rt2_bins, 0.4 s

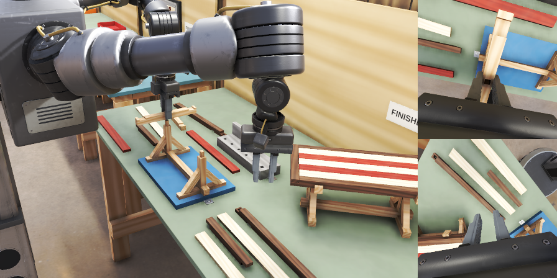R 441 -388 209, 0 0 -100, -84 55 0, 24. L 424 113 175, 0 1 -100, 0 -100 -1, 19. Base. Camera -66 -1016 714, 44 77 -46, 87 -49 1

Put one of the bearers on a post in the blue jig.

0 128 128 128 128 128 128 200 128 128 120 128 128 128 255 128 128 128
